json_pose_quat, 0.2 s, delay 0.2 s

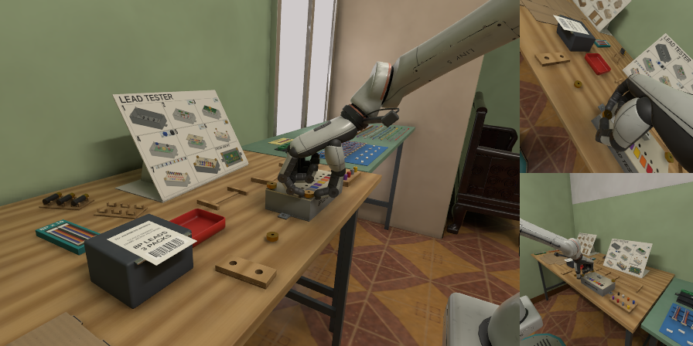R 488 -95 52, 3 2 -100, 90 43 4, 7, tips 26 45 155, 26 85 156, 9 62 100, -14 57 90, -30 56 81. Base. Camera 255 513 317, 49 -82 -31, -85 -52 2
{"arm": {"position": [0.488, -0.095, 0.052], "rotation": [0.008, 0.532, 0.846, 0.017], "gripper": 0.007, "thumb": [0.026, 0.045, 0.155], "index": [0.026, 0.085, 0.156], "middle": [0.009, 0.062, 0.100], "ring": [-0.014, 0.057, 0.090], "little": [-0.030, 0.056, 0.081]}, "base": [0.000, 0.000, 0.000]}

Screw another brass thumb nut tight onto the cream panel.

{"arm": {"position": [0.488, -0.095, 0.053], "rotation": [0.013, 0.632, 0.774, 0.019], "gripper": 0.000, "thumb": [0.027, 0.065, 0.146], "index": [0.029, 0.069, 0.148], "middle": [0.009, 0.062, 0.093], "ring": [-0.014, 0.058, 0.083], "little": [-0.030, 0.058, 0.075]}, "base": [0.000, 0.000, 0.001]}
